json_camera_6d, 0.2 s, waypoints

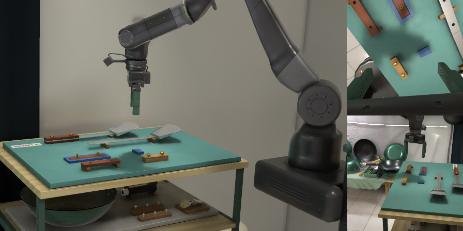R -123 -27 1829, -4 98 22, -13 -22 97, 110. Base. Camera 565, 5 -97 -22
{"arm": {"position": [-0.123, -0.027, 1.829], "rotation": [-0.991, -0.014, -0.132, -0.126, -0.219, 0.968], "gripper": 0.110}, "base": [0.000, 0.000, 0.000]}

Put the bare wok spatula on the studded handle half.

{"arm": {"position": [-0.206, 0.009, 1.826], "rotation": [-0.872, 0.060, -0.486, -0.486, -0.212, 0.847], "gripper": 0.110}, "base": [0.000, -0.001, 0.000]}
